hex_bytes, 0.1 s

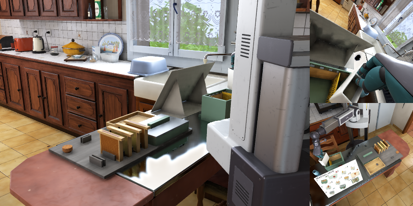R 437 295 1592, -3 100 3, -36 -4 93, 0, tips 15 40 123, 24 56 122, 6 53 124, -8 29 64, -17 31 56. Base. Camera 550, 0 29 96, 100 0 0

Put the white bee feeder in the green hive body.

8027F881180F80674DFFF800800800800800800800800800800800800800800800800800800
